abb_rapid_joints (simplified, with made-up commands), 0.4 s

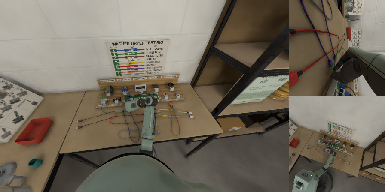R joints 24 17 106 55 -98 -114, 640 -52 852, 71 8 -70, -9 100 2, 0, tips 19 43 148, 21 72 150, 9 54 76, -13 52 68. Torso joints 535. Base. Head -17 46. Camera 107 -24 1516, 67 -20 -72, -29 -96 0
MoveAbsJ [24.4,16.9,105.9,55.3,-97.6,-114.4], v10, fine, tool0;
g_MoveTo 0.3;
Set_thumb [19.1,43.4,148.0];
Set_index [21.1,72.0,150.0];
Set_middle [8.5,53.7,76.0];
Set_ring [-13.5,52.2,67.6];
Set_torso [534.6];
Set_base [0.0,0.0,0.0];
Set_head [-17.0,45.8];

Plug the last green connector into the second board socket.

MoveAbsJ [21.7,21.6,115.5,54.8,-103.2,-101.2], v300, fine, tool0;
Set_thumb [22.1,59.9,142.5];
Set_index [24.1,53.0,143.6];
Set_middle [8.5,53.8,76.4];
Set_ring [-13.5,52.2,66.7];
